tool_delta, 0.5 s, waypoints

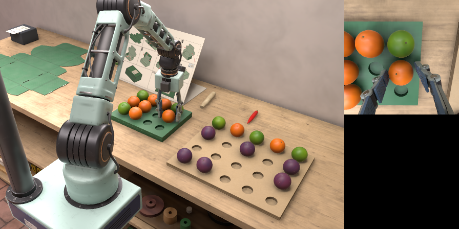R -8 787 1159, -1 100 0, 94 0 -34, 62. Base. Camera 842, 0 56 83, 100 0 0

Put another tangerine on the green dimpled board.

R501525445501501501500 B500500500
